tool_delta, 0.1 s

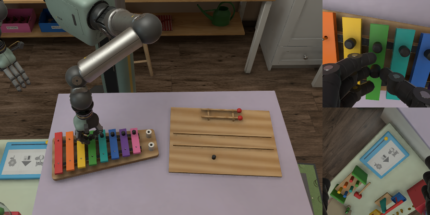R -610 1005 954, 0 100 0, 78 0 -63, 126, tips 0 -75 145, 23 74 147, 0 74 147, -23 74 147. L -274 1105 725, -3 100 0, 98 3 19, 11, tips 0 13 145, 23 -9 145, 0 -16 147, -23 -9 145. Base. Camera 1210, 0 79 62, 100 -1 0

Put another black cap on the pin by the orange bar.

R500500500 L518452500500499500489t500497499i500499501m500509497r500499501 B500500500
